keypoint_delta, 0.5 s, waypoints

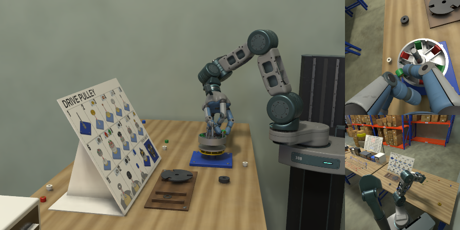R 187 362 1458, 14 72 -68, -38 68 63, 53, tips 0 29 121, 14 0 159, 0 100 154, -18 0 159. Base. Camera 473, 0 21 98, 100 -1 0

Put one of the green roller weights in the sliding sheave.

R499500502499504503502497497t500500500i496500499m500500500r504500498 B500500500
